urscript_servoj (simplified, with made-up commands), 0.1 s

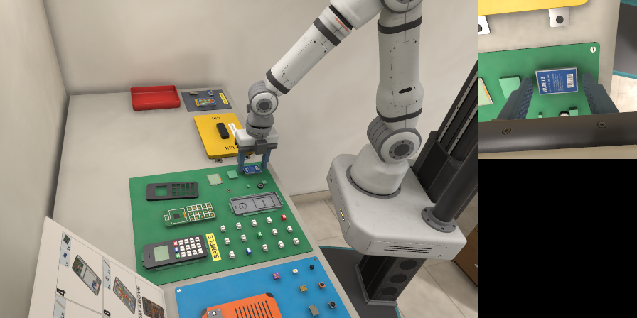R joints -2 15 131 0 34 -105, 438 16 23, 0 0 -100, -95 -30 0, 61. Torso joints 436. Camera 533 767 645, -5 -78 -62, -100 -1 9
servoj([-0.0427, 0.2578, 2.2826, 0.0000, 0.6021, -1.8325])
rq_move(113)
set_torso([0.436])

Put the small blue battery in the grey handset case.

servoj([-0.0428, 0.2618, 2.2844, 0.0000, 0.5949, -1.8319])
